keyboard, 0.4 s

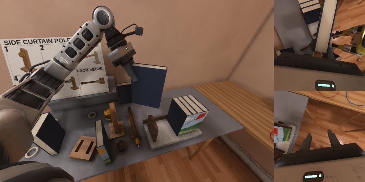R 488 254 24, 35 87 36, 72 0 -70, 54. L -4 187 346, 47 87 -15, -31 0 -95, 30. Base. Head 24 37. Camera 1358, 0 60 80, 100 0 0

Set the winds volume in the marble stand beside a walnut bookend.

L> d19 f4 e6 x10
